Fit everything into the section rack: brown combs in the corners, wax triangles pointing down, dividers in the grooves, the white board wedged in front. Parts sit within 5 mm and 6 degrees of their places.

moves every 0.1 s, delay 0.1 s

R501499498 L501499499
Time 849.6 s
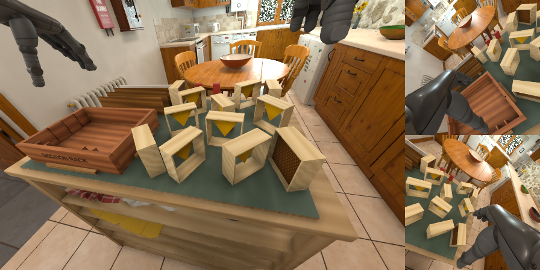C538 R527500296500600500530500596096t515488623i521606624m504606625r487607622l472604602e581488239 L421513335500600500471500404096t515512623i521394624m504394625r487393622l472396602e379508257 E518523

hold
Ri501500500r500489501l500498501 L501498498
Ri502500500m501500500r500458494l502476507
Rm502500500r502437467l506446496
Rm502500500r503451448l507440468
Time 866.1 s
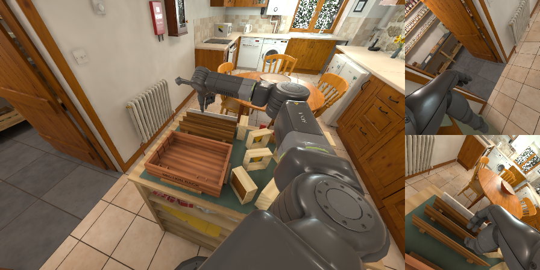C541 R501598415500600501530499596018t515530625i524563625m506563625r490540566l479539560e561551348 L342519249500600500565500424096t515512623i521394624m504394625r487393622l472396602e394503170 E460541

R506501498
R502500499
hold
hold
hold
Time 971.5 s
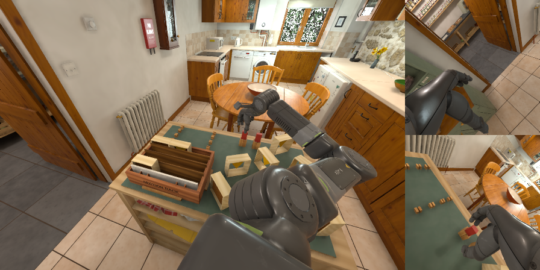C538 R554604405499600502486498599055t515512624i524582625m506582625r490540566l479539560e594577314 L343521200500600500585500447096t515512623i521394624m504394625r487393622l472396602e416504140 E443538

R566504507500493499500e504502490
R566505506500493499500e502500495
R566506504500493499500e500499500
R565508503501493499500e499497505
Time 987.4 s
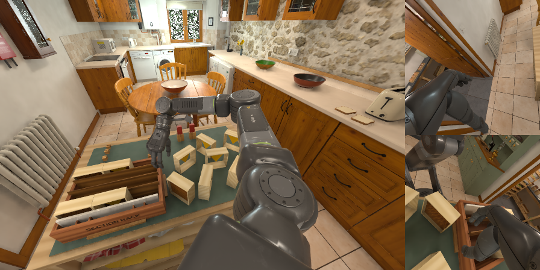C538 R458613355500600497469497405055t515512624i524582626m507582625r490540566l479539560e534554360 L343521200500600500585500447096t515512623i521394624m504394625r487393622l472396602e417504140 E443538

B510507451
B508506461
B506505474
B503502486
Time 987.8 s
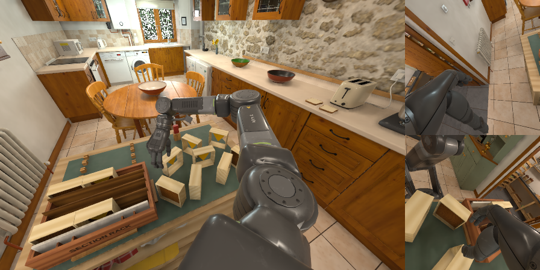C538 R458614355500600497469497405055t515512624i524582626m507582625r490540566l479539560e534554359 L344521200500600500585500447096t515512623i521394624m504394625r487393622l472396602e417504140 E443538

hold
hold
hold
hold
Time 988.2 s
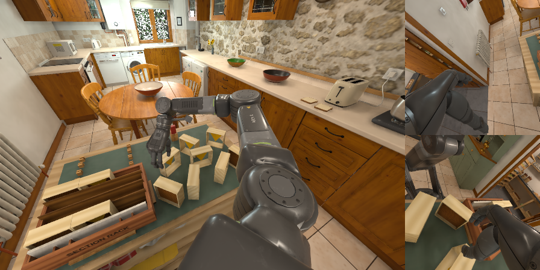C538 R458613355500600497469497405055t515512624i524582626m507582625r490540566l479539560e533554360 L343521200500600500585500447096t515512623i521394624m504394625r487393622l472396602e417504140 E443538

hold
hold
E508505
E530519
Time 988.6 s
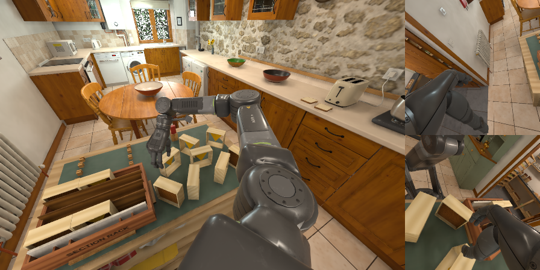C538 R458613355500600497469497405055t515512624i524582626m507582625r490540566l479539560e534554360 L343521201500600500584500446096t515512623i521394624m504394625r487393622l472396602e417504141 E443538

E557536
E575547
E570545
E547530
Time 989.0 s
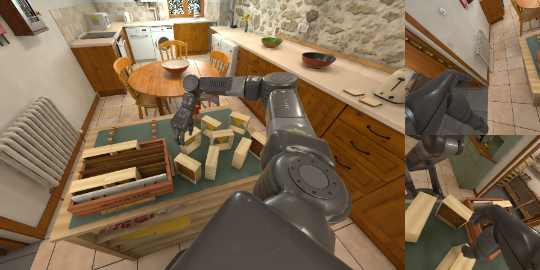C547 R491610363499600497446497416055t515512624i524582626m507582625r490540566l479539560e566550349 L341517243500600500568500427096t515512623i521394624m504394625r487393622l472396602e397501166 E457547

hold
hold
hold
hold
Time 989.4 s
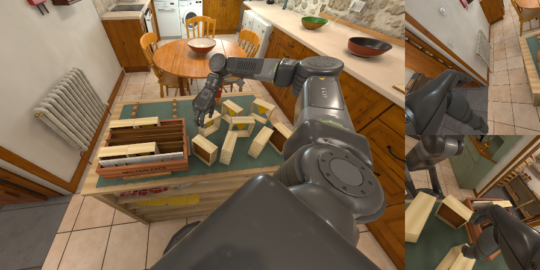C550 R502609364499600497439497420055t515512624i524582626m507582625r490540566l479539560e575549343 L343516257500600500562500421096t515512623i521394624m504394625r487393622l472396602e392500175 E462550

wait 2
R500490494
R499482485500501500500
R498482470501503500500
R497489457501504500500
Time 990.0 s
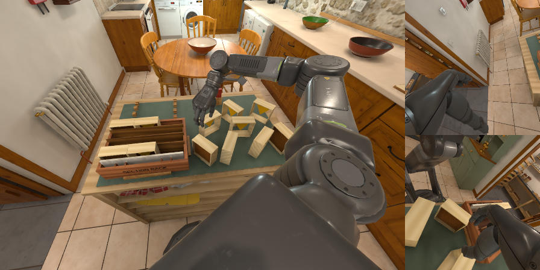C550 R502605360499600497439497421055t515512624i524582626m507582625r490540566l479539560e577548342 L343516257500600500562500421096t515512623i521394624m504394625r487393622l472396602e392500175 E462550

R497501452501504500500
R497511455501503500500
R498519469500503500500
R499519483
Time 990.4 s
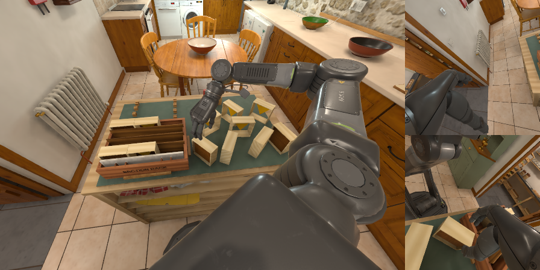C550 R501608342499600499434499425055t515512624i524582626m507582625r490540566l479539560e585549338 L343516257500600500562500421096t515512623i521394624m504394625r487393622l472396602e392500176 E462550

R500513494
hold
hold
R500499500
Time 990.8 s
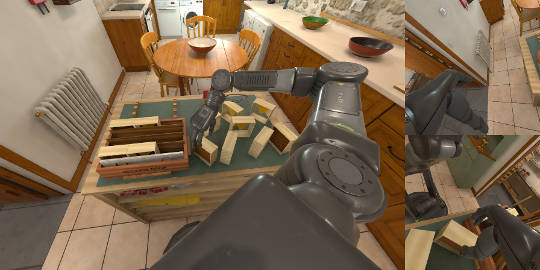C550 R501611340499600499434499425055t515512624i524582626m507582625r490540566l479539560e586550338 L343516257500600500562500421096t515512623i521394624m504394625r487393622l472396602e392500175 E462550

hold
R500503500
R500508501
R501513501
R501514501501500500500
R501513500
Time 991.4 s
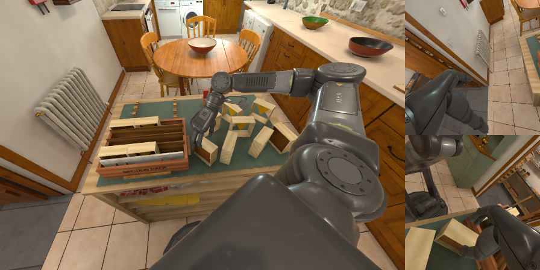C550 R501614341499600499434498425055t515512624i524582626m507582625r490540566l479539560e585551338 L343516257500600500562500421096t515512623i521394624m504394625r487393622l472396602e392500176 E462550

R500509500
R500506499
hold
R500500500
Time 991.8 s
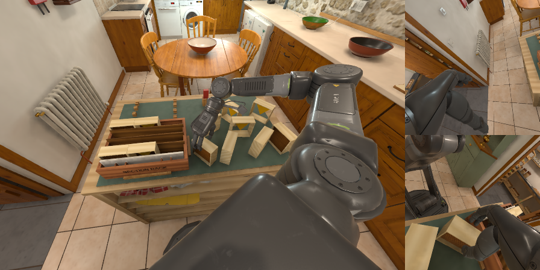C550 R501618341499600500434499425055t515512624i524582626m507582625r490540566l479539560e585552338 L343516257500600500562500421096t515512623i521394624m504394625r487393622l472396602e392500175 E462550

Re499496501
hold
hold
hold
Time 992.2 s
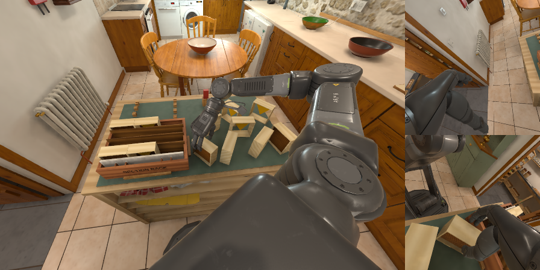C550 R501619341499600500434499425055t515512624i524582626m507582625r490540566l479539560e585551338 L343516257500600500562500421096t515512623i521394624m504394625r487393622l472396602e392500175 E462550

Rt500503500i500497500m500497500
Rt500509500i500492500m500492500
Rt500512500i500488500m500488500
Rt500503500i500499500m500499500
Rt501508499i499498499m500498499r500500499l500501498
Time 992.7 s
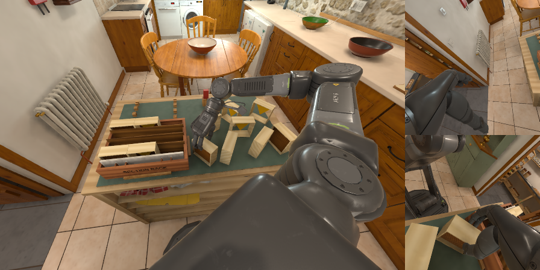C550 R501619341499600500434499425043t515517624i524575626m507575626r490540566l479539560e585551338 L343517257500600500562500421096t515512623i521394624m504394625r487393622l472396602e392500175 E462550

Rt502517497i499495499m499494498r500500497l501500497
Rt502520496i499491498m499491497l501500497
Rt501518496r500500497l501500497
Rt501519496i499488498m500488497r500500497
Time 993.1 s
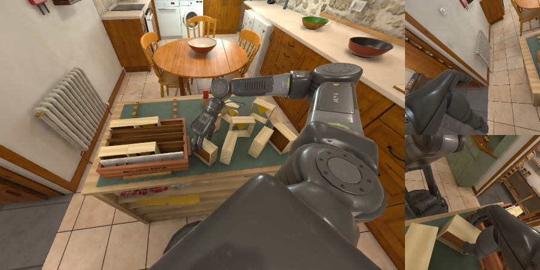C550 R501619341499600500434499425041t515520624i524576625m506576625r490540563l479539557e585551338 L343517257500600500562500421096t515512623i521394624m504394625r487393622l472396602e392500175 E462550

Rl500500498
Ri499489498m500489497r500501497l500500498
hold
Rl502499502
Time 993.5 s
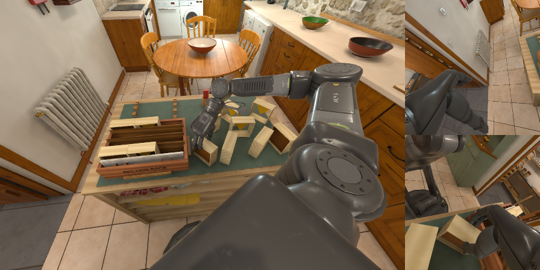C550 R501619341499600500434499425041t515519624i524575625m506575625r490541559l479539554e585551338 L343517257500600500562500421096t515512623i521394624m504394625r487393622l472396602e392500175 E462550

Rr500500499
hold
Rl501499502
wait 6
R500489499
R500476499
R500459500
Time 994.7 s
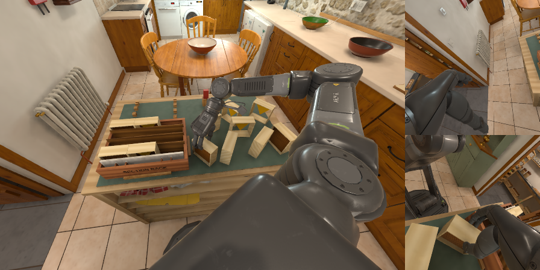C550 R501616340499600500434499425041t515519624i524575625m506575625r490541559l480537557e585550338 L343517257500600500562500421096t515512623i521394624m504394625r487393622l472396602e392500175 E462550

R500447500
R499439501500501500500
R498439502499503500500
R493453506499512500500
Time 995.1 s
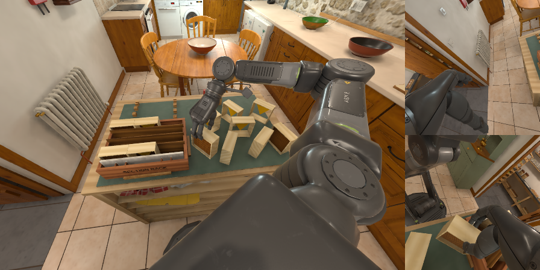C550 R500599341499600500434499425041t515519624i524575625m506575625r490541559l480537557e587548337 L343516257500600500562500421096t515512623i521394624m504394625r487393622l472396602e392500175 E462550

R487472511500521499500
R482484515500529499500e500493499
R479489518500533500500e501493499
R479492518500535500500
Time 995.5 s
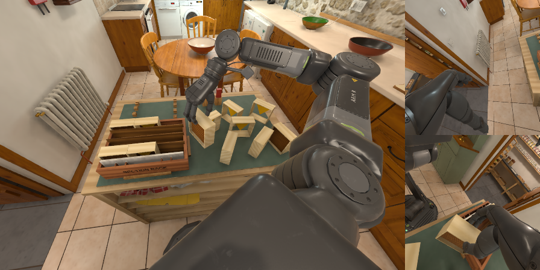C550 R496585345499600500417499445041t515519624i524575625m506575625r490541559l480537557e587545337 L343516257500600500562500421096t515512623i521394624m504394625r487393622l472396602e392500175 E462550

R479493518500535500500
R478494519501535500500
R478496519501535500500
R478497518500536501500
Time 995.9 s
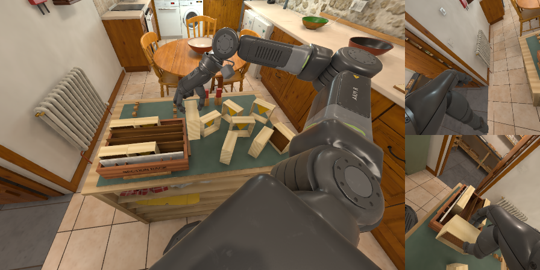C550 R487582352499600500401499490041t515519624i524575625m506575625r490541559l480537557e585543338 L343516257500600500562500421096t515512623i521394624m504394625r487393622l472396602e392500175 E462550

R479498518500536501500e484489508
R479499518501536500500
R478499518501535500500
R478500519500536500500
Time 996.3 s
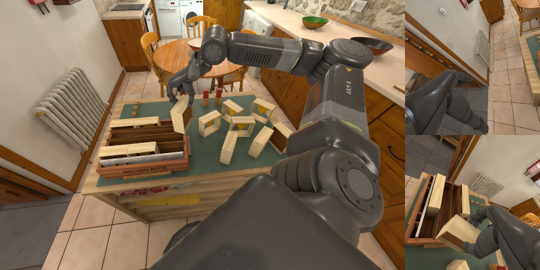C550 R479581360499600501407499538041t515519624i524575625m506575625r490541559l480537557e579539341 L343516257500600500562500421096t515512623i521394624m504394625r487393622l472396602e392500175 E462550

R479501519500536500500
R479502519500536500500e460485512
R479503518501536500500e457486511
R479504518501535500500e452490510
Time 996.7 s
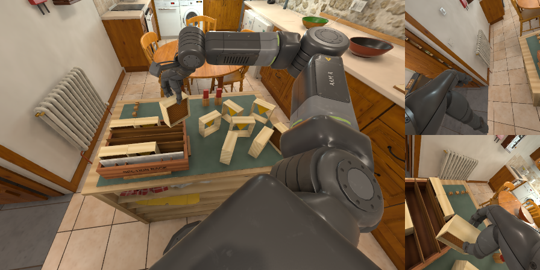C550 R470582367500600500436499577041t515519624i524575625m506575625r490541559l480537557e565534346 L343516257500600500562500421096t515512623i521394624m504394625r487393622l472396602e392500175 E462550

R480507517500533500500e452494508
R484511514500528500500
R488513511501522500500
R494509506501512500500
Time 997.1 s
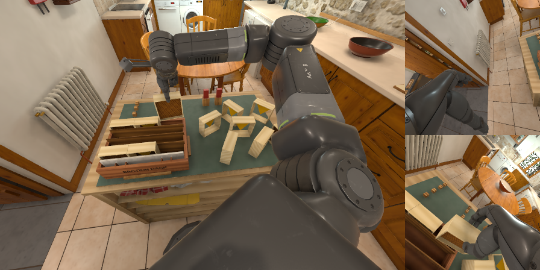C550 R462585374500600501476499597041t515519624i524575625m506575625r490541559l480537557e548531349 L343516257500600500562500421096t515512623i521394624m504394625r487393622l472396602e393500175 E462550

hold
hold
hold
hold
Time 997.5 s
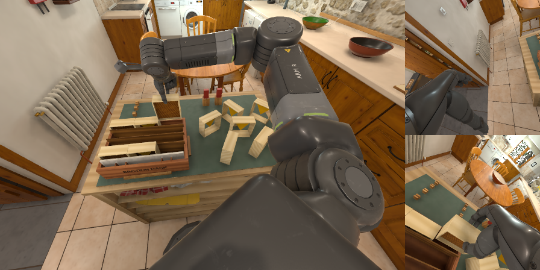C550 R460587376500600501487499599041t515519624i524575625m506575625r490541559l480537557e543532349 L343516257500600500562500421096t515512623i521394624m504394625r487393622l472396602e393500175 E462550

hold
R500504499
R500509499
R501512499
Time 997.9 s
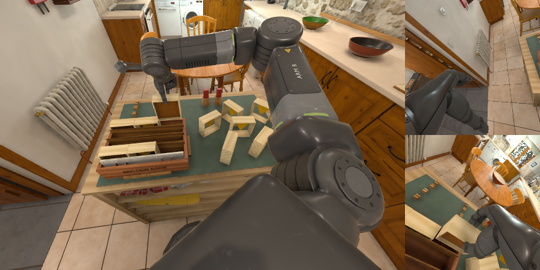C550 R460588376500600501486499599041t515519624i524575625m506575625r490541559l480537557e542532350 L343516257500600500562500421096t515512623i521394624m504394625r487393622l472396602e393500175 E462550

R502511499
R502511499
R501511499
R500511498
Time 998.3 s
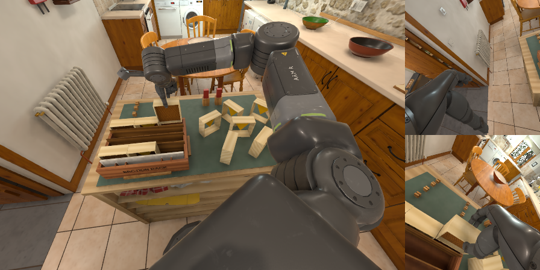C550 R460593375500600501486499599041t515519624i524575625m506575625r490541559l480537557e542535350 L343516257500600500562500421096t515512623i521394624m504394625r487393622l472396602e393500175 E462550

R499510496
R499509497
R500508498
R501506499e500499500
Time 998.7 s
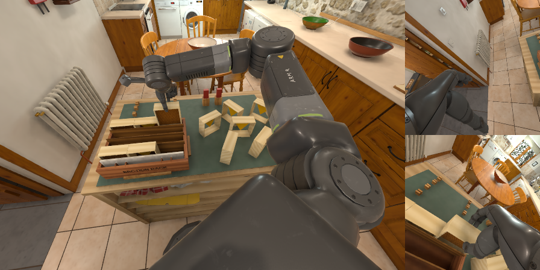C550 R459597375500600501486499599041t515519624i524575625m506575625r490541559l480537557e541536350 L343516257500600500562500421096t515512623i521394624m504394625r487393622l472396602e393500175 E462550

R502505499
R501502500
hold
hold
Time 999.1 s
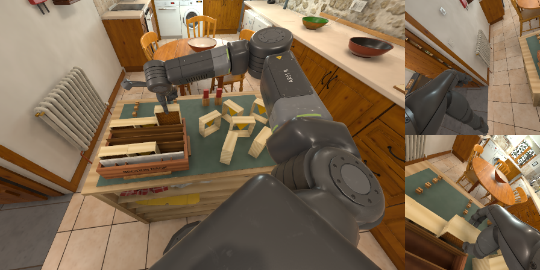C550 R459600375500600502486499599041t515519624i524575625m506575625r490541559l480537557e541537350 L343516257500600500562500421096t515512623i521394624m504394625r487393622l472396602e393500175 E462550

hold
R502508499
R502518500
R502526500
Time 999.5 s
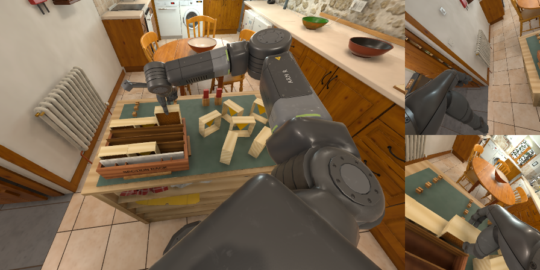C550 R459602374500600501486499599041t515519624i524575625m506575625r490541559l480537557e541537351 L343516257500600500562500421096t515512623i521394624m504394625r487393622l472396602e393500175 E462550

R501527501
R502525501
R502520500
R502514500
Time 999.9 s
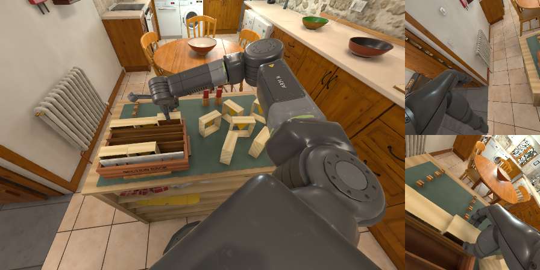C550 R459614375501600501486499599041t515519624i524575625m506575625r490541559l480537557e539544351 L343516257500600500562500421096t515512623i521394624m504394625r487393622l472396602e393500175 E462550

R501509499e497502500
R501504500
hold
hold
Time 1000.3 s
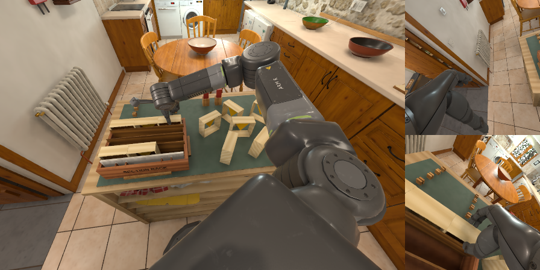C550 R459617375500600502486499599041t515519624i524575625m506575625r490541559l480537557e539545351 L343517257500600500562500421096t515512623i521394624m504394625r487393622l472396602e393500175 E462550

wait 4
R502499499
hold
R502499500
hold
hold
R501500499t501510498i499495499m500495498l500499501
Rt499500500i500499500m500499500l500500501
Rt500499500i500501500m500501500l500501500
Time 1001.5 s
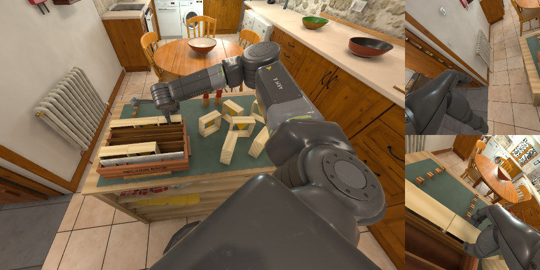C550 R459617375500600502486499599042t515518624i523575625m506575625r490541558l479537558e539545351 L343517257500600500562500421096t515512623i521394624m504394625r487393622l472396602e393500175 E462550

R502497500t500499500i500502500m500502500l500501499
R502486500t500499500i500503500m500502500
R506474499t500498500i500503500m500503500l501500500
R524471497500498501500t500495500i500504500m500505500r500500502l501500501
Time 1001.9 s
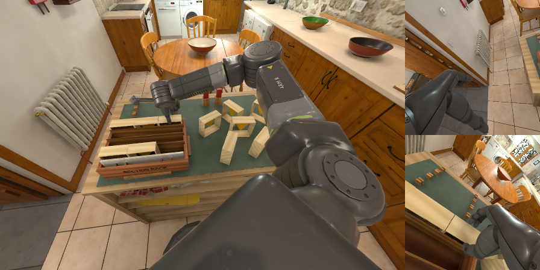C550 R460614375500600501486499599046t515516624i524578625m506577625r490541558l479538557e539544351 L343517257500600500562500421096t515512623i521394624m504394625r487393622l472396602e393500175 E462550

R546478493500496500500r500500504e551488494
R563486492500493500500i500502500l500501502
R568491491499490500500
R569493491499487500500r500500502
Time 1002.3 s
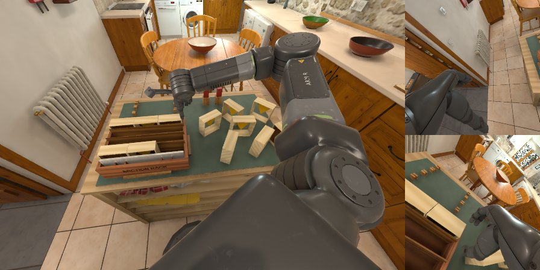C550 R478604372500600502480498598054t515512624i524581625m506582625r490541562l479538559e557539349 L343515256501600500562500421096t515512623i521394624m504394625r487393622l472396602e393499176 E462550

R569495491499484500500r500500502l500501501e583515461
R568497491500481500500r500500502e581519449
R568497491500478500500r500500502
R568500490499476500500r500500502
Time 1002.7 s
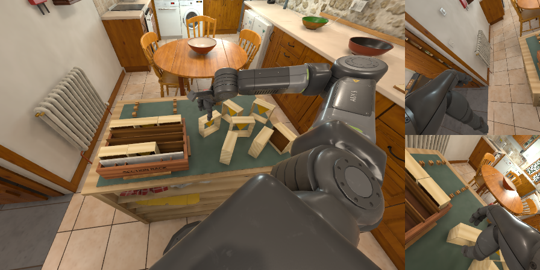C550 R508604369499600501454499589055t515512624i524581625m506582625r490541564l479539560e597548328 L343516257500600500562500421096t515512623i521394624m504394625r487393622l472396602e392500175 E462550

R568498491500474500500
R565499491500473500500
R561500492500473499500
R559501494500472499500
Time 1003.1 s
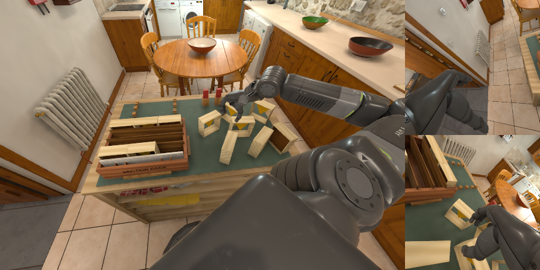C550 R534604365499600501426498567055t515512624i524581625m506582625r490541566l479539560e614558302 L343516257500600500562500421096t515512623i521394624m504394625r487393622l472396602e392500176 E462550

R558502494500470499500
R558502493500468500500
R559502492500466500500
R559503492500464500500
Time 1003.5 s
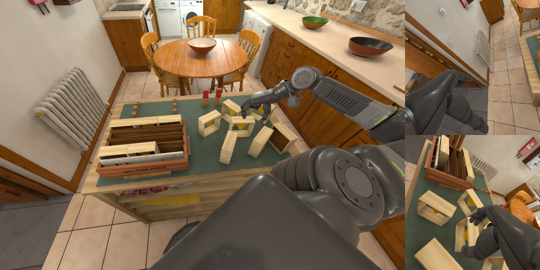C550 R555604363499600501407498536055t515512624i524581625m506582625r490541566l479539560e618561292 L343516257500600500562500421096t515512623i521394624m504394625r487393622l472396602e392500176 E462550

R558505493499464499500e498504505
R555506494499464499500
R552508494499464499500
R546510495500468499500
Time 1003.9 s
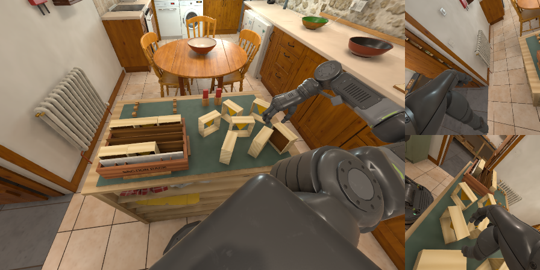C550 R581607359498600500402498482055t515512624i524581625m506582625r490541566l479539560e617562293 L343516257500600500562500421096t515512623i521394624m504394625r487393622l472396602e392500176 E462550

R534512496500475499500
R522511497499483498500
R510506499
hold
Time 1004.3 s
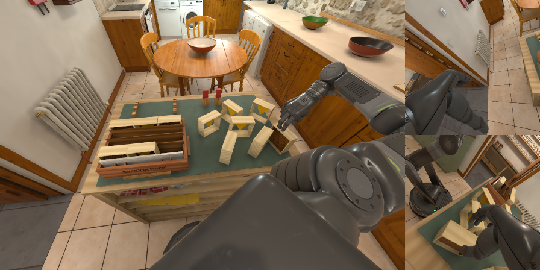C550 R592611358498600500409498458055t515512624i524581625m506582625r490541566l479539560e616561296 L343516257500600500562500421096t515512623i521394624m504394625r487393622l472396602e392500176 E462550

hold
hold
hold
hold
R497499501
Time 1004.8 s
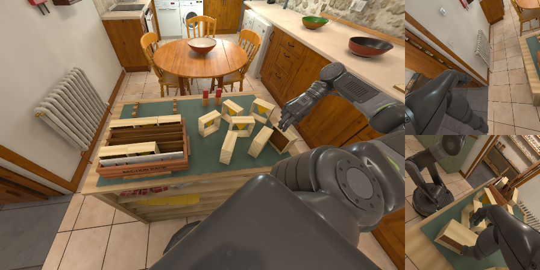C550 R592611358499600499409499458055t515512624i524581625m506582625r490541566l479539560e616560297 L343516257500600500562500421096t515512623i521394624m504394625r487393622l472396602e392500176 E462550

R496499501
R496499501
hold
hold
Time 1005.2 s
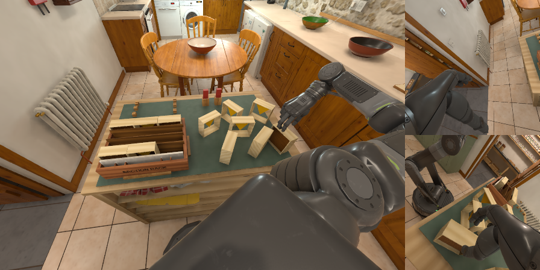C550 R591611358499600499409499458055t515512624i524581625m506582625r490541566l479539560e616560298 L343516257500600500562500421096t515512623i521394624m504394625r487393622l472396602e392500176 E462550

hold
R500505500
R501511500
R500514500
R499513501
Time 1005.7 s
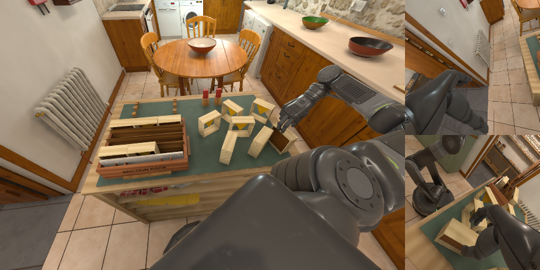C550 R592614358499600499409499458055t515512624i524581625m506582625r490541566l479539560e616560298 L343516257500600500562500421096t515512623i521394624m504394625r487393622l472396602e392500176 E462550

R499511501
R499508500
R499504500
hold
